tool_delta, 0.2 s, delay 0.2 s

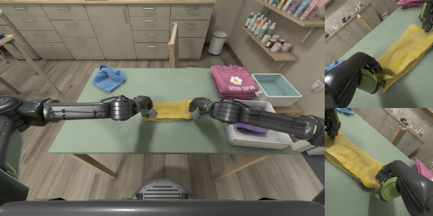R 151 497 352, -13 98 12, -20 -14 97, 27, tips 15 26 124, 21 68 125, 4 68 125, -12 68 121, -27 70 110. L -68 495 360, 14 98 10, -24 14 -96, 28, tips 15 -25 124, 21 -68 125, 4 -68 125, -12 -68 122, -27 -70 109. Base. Head 0 52. Camera 521, 0 79 62, 100 0 0

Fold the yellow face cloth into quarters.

R500493500500500500501t500500500i500500500m500500500r500500500l500500500 L500505500500500500499t500500500i500499500m500500500r500500500l500500500
